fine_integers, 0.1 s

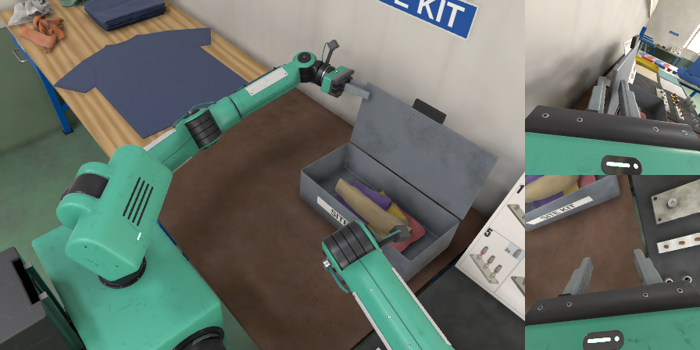R 441 -215 227, 42 11 -90, -10 -98 -17, 62. L 862 151 279, 27 -96 -5, -94 -27 18, 19. Base. Camera -7 -480 1012, 43 55 -71, 78 -63 -2
44149,-21466,22742,-29196,2063,-6292,6206,86189,15113,27882,15110,-9426,12445,1927,0,0,0

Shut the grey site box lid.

44151,-21453,22746,-29196,2062,-6296,6206,85748,15182,28054,14830,-9723,12585,1927,-8,0,2
